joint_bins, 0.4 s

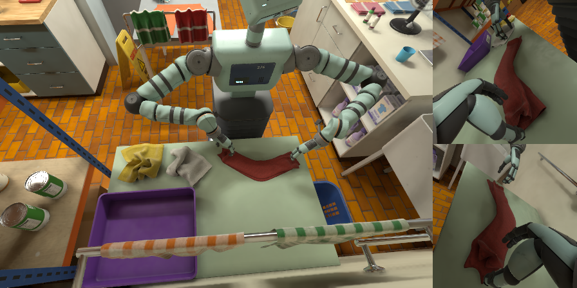R joints 51 71 -59 141 68 -65 52, 348 -132 901, 0 0 -100, 62 79 -1, 59, tips 13 4 104, 18 75 105, 3 75 106. L joints 47 80 -52 122 -101 54 142, 403 210 901, -1 0 -100, -34 94 0, 55, tips 12 -6 105, 18 -73 106, 3 -73 105. Torso joints 242. Base. Camera 790 -212 1716, -50 5 -86, 8 100 1

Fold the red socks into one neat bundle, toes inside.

115 122 126 123 108 137 121 173 128 131 128 128 126 128 128 127 128 123 117 125 119 122 120 131 155 128 127 128 128 129 128 128 130 128 128 128 128 128
